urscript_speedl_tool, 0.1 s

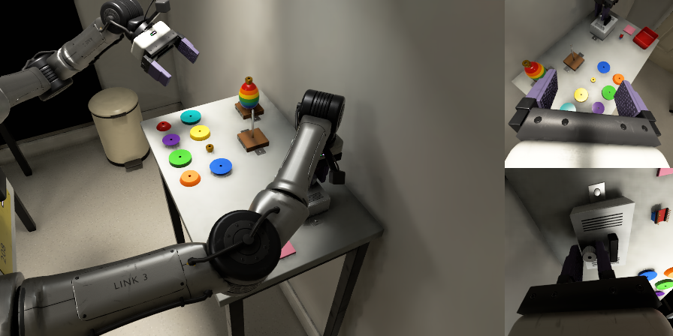R 128 616 606, 0 100 0, -90 0 -43, 24. L -174 476 830, 74 53 -41, -53 9 -84, 94. Base. Camera 684, 0 70 72, 100 1 0

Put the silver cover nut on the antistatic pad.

speedl(in_tool([0.000, 0.000, 0.000, 0.00, 0.00, 0.00]), a=5) # right
rq_move(255) # right
speedl(in_tool([0.000, 0.000, 0.000, 0.00, 0.00, 0.00]), a=5) # left
rq_move(0) # left
set_base([0.000, 0.000, 0.00])
